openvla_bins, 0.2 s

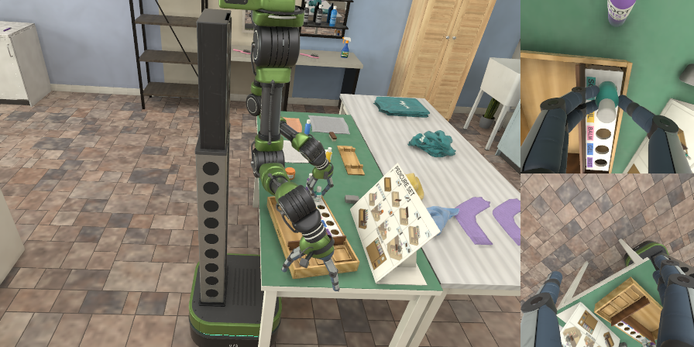R 140 283 1018, -7 83 56, -89 -31 35, 126, tips 0 -75 146, 12 74 147, -12 74 147. L 257 86 1622, -8 83 55, 98 -5 21, 23, tips 0 22 145, 12 -19 147, -12 -18 146. Base. Camera 1866, 7 -83 -56

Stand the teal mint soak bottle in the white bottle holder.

128 128 128 128 128 128 255 128 128 128 128 128 128 128 128 128 128 128 128 128 128 128 2 128 128 128 128 128 128 128 128 128 128 128 128
